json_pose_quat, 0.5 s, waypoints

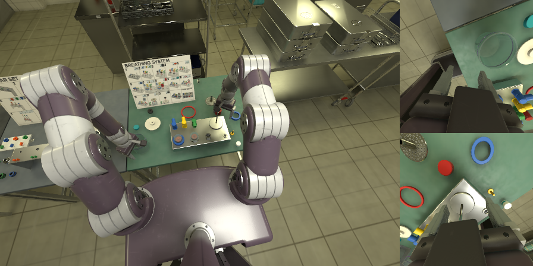R 499 -250 141, 1 1 -100, -59 -81 -1, 88. L 354 258 143, 1 0 -100, 87 -50 1, 60. Base. Camera 6 -12 889, 46 -9 -88, -20 -98 0
{"right": {"position": [0.499, -0.250, 0.141], "rotation": [0.006, -0.950, 0.312, -0.001], "gripper": 0.088}, "left": {"position": [0.354, 0.258, 0.143], "rotation": [0.002, 0.866, 0.501, 0.003], "gripper": 0.060}, "base": [0.000, 0.000, 0.000]}

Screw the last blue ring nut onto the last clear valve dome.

{"right": {"position": [0.544, -0.379, 0.067], "rotation": [0.000, -1.000, 0.011, -0.006]}}
